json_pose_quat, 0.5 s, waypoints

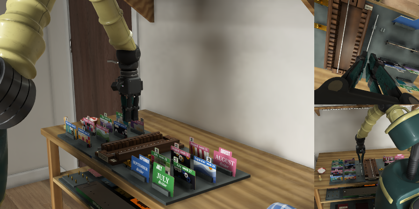R 732 -54 120, 0 0 -100, 36 93 0, 8. Camera -486 -1029 541, 80 56 -24, 57 -82 -2
{"arm": {"position": [0.732, -0.054, 0.120], "rotation": [0.001, 0.183, 0.983, 0.002], "gripper": 0.008}}

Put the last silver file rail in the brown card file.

{"arm": {"position": [0.733, -0.054, 0.036], "rotation": [0.000, 0.182, 0.983, 0.002], "gripper": 0.009}}
